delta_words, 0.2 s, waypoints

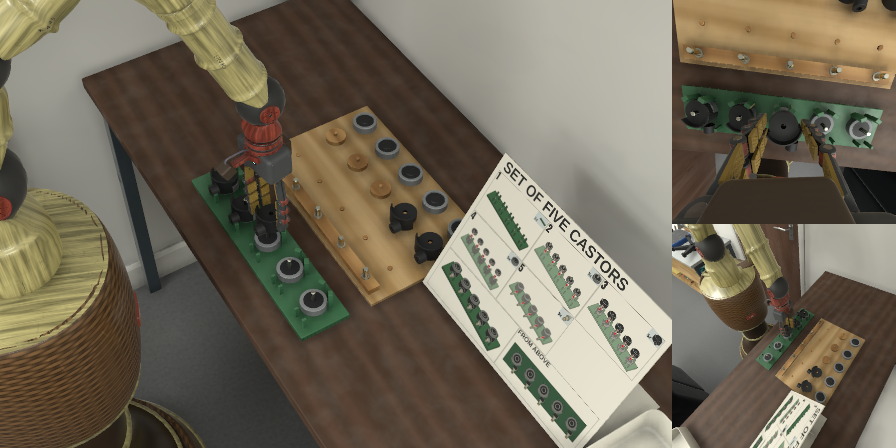R -128 1392 1188, 1 100 1, 65 0 -76, 54. Base. Camera 1491, 0 77 64, 100 1 0

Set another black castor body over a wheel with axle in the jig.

R left 9 down 11 near 5 tipaway 0 close 9 B500500500
